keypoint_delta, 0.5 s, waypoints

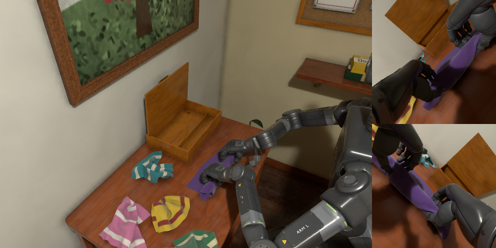R 205 943 913, -20 97 13, -94 -22 27, 31, tips 17 23 124, 21 72 125, 4 67 126, -13 61 122, -27 63 109. L 122 942 787, -20 97 13, 62 22 -75, 29, tips 18 -23 124, 21 -69 125, 3 -65 125, -13 -60 122, -28 -62 109. Camera 982, 0 62 78, 100 0 0

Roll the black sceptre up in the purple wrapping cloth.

R460499526553490462581520454t498509498i500494499m500494499r500500500l499501500 L460500527556492466576520443t498490498i500507499m501505498r500501500l500500500
